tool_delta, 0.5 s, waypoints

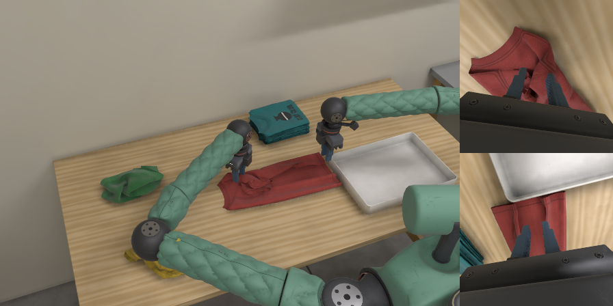R 342 1282 1350, 0 100 0, 35 0 -94, 22. L 24 1343 1309, 0 100 -1, 51 0 86, 36. Base. Camera 1389, 0 68 73, 100 1 0

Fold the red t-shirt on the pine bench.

R500500500 L504501524500500506500 B500500500
